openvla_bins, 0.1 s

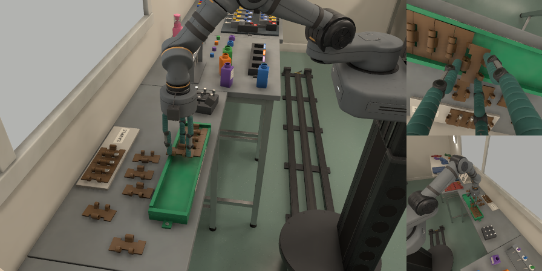R -69 37 1063, -1 81 59, 77 38 -51, 50. Base. Camera 721, 0 -81 -59

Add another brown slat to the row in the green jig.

131 131 125 128 128 128 88 128 128 128
